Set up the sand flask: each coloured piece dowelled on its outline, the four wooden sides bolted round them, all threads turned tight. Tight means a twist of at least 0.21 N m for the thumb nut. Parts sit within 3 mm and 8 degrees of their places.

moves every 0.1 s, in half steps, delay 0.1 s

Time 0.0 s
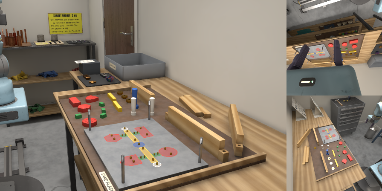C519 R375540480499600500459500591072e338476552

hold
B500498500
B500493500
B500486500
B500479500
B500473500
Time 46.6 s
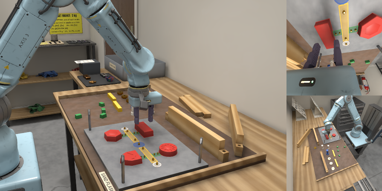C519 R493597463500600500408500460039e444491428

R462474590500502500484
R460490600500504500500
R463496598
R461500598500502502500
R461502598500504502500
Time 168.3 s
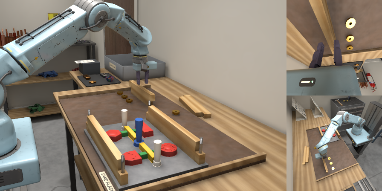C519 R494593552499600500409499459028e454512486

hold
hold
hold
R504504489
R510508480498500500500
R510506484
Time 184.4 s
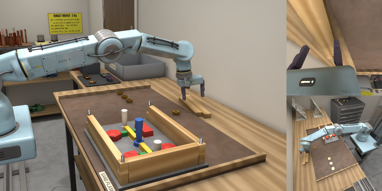C519 R543605533512599502403512480072e465541496

R504534501
R506522501
R506510501
hold
hold
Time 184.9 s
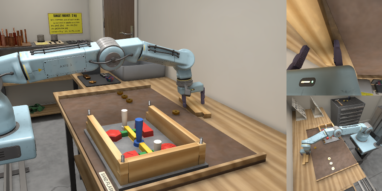C519 R544612533511599502403512479072e466547497

R500500500500500500478
R500500500
hold
hold
hold
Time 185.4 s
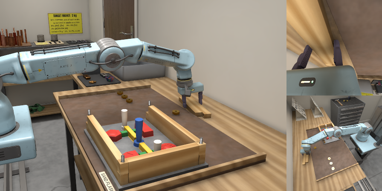C519 R545612534511599502403512479061e466548497

hold
hold
hold
R500478500
R496456501500502500500
R476436509497508497500
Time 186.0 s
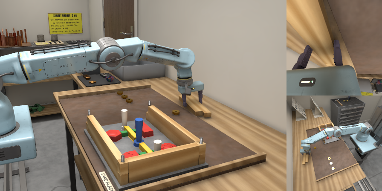C519 R545610534511599502403511480060e466547497

R453432521491516496500
R432442533487522495500
R416462537485528493500
R405480541484532490500
R396490545482536488500
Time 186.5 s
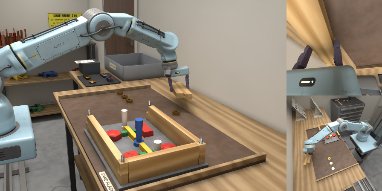C519 R528596541516598490401516498060e457522502

R392496549481540486500
R394498547481540484500
R401498544481538482500
R400500546482538480500
R402498547481538475500
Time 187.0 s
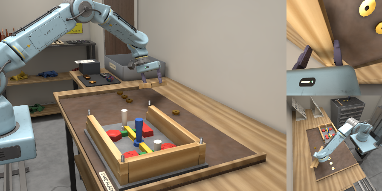C519 R500594554522591466410533529060e437510520

R403498545483538474500
R400498546483536474500
R401498544483534472500
R396500547484534470500e424530559
R391500550484532468500e422538557
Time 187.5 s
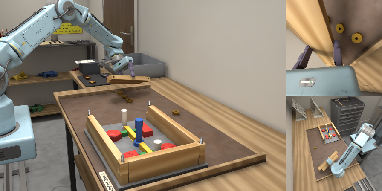C519 R473594566529578444436559549060e415512538

R393514551484530468500e424552558
R393532551486526468500
R409548542487522473500
R430558532490516478500
R457554521495510487500
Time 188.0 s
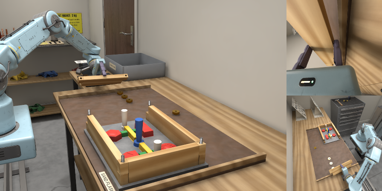C519 R446601579533561428470579553060e396526553

R475540513497506493500
R489526506
R496512501
R500502500500500500500
hold
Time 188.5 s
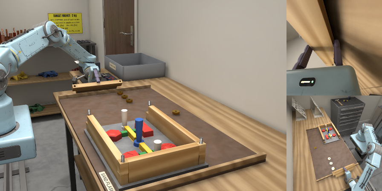C519 R441609581533558425476582552060e392537557

hold
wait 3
R500502498
R501506496
R501510496
R500510498
